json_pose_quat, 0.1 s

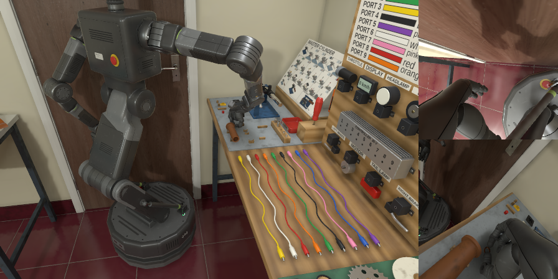R 263 -400 831, 0 0 -100, 43 90 0, 3, tips 17 34 106, 19 58 107, 7 44 65, -10 42 58, -22 41 52. L -70 257 532, -11 -55 -83, 5 -84 54, 96, tips 15 12 123, 21 -106 124, 4 -106 125, -13 -107 122, -28 -104 102. Base. Camera -740 -973 1484, 68 50 -54, 59 -81 0
{"right": {"position": [0.263, -0.400, 0.831], "rotation": [0.002, -0.221, -0.975, 0.000], "gripper": 0.003, "thumb": [0.017, 0.034, 0.106], "index": [0.019, 0.058, 0.107], "middle": [0.007, 0.044, 0.065], "ring": [-0.010, 0.042, 0.058], "little": [-0.022, 0.041, 0.052]}, "left": {"position": [-0.070, 0.257, 0.532], "rotation": [0.285, 0.957, 0.010, -0.059], "gripper": 0.096, "thumb": [0.015, 0.012, 0.123], "index": [0.021, -0.106, 0.124], "middle": [0.004, -0.106, 0.125], "ring": [-0.013, -0.107, 0.122], "little": [-0.028, -0.104, 0.102]}, "base": [0.000, 0.000, 0.000]}

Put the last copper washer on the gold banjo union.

{"right": {"position": [0.289, -0.394, 0.854], "rotation": [0.002, -0.269, -0.963, -0.001], "gripper": 0.000, "thumb": [0.018, 0.037, 0.105], "index": [0.019, 0.056, 0.106], "middle": [0.007, 0.045, 0.065], "ring": [-0.010, 0.041, 0.058], "little": [-0.021, 0.042, 0.052]}, "left": {"position": [-0.070, 0.257, 0.531], "rotation": [0.285, 0.957, 0.009, -0.059]}}
